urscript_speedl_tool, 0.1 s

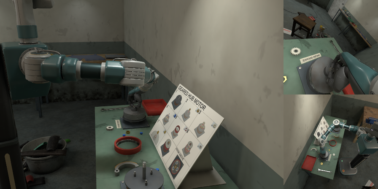R -37 495 1239, 1 100 0, -69 1 73, 4, tips 17 33 106, 18 60 107, 6 45 63, -10 43 56, -22 42 50. Base. Camera 585, 0 32 95, 100 -1 0

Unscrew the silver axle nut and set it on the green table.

speedl(in_tool([-0.002, 0.013, 0.002, 0.04, 0.04, -2.07]), a=5)
rq_move(255)
set_thumb([0.000, 0.000, 0.000])
set_index([0.000, 0.000, 0.000])
set_middle([0.000, 0.000, 0.000])
set_ring([0.000, 0.000, 0.000])
set_little([0.000, 0.000, 0.000])
set_base([0.000, 0.000, 0.00])
